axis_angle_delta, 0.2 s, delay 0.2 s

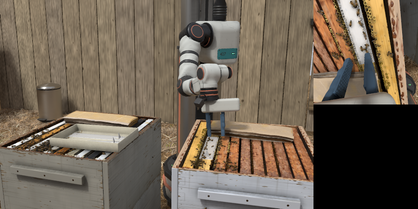R 487 -345 616, 20 -3 -98, -64 -76 -10, 35. Camera 1415 -1018 987, -87 43 -23, 45 90 0

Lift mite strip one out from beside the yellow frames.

position: -0.5 -0.5 0.1; rotation: -0.77 0.63 0.00 2.5; gripper: 4.8
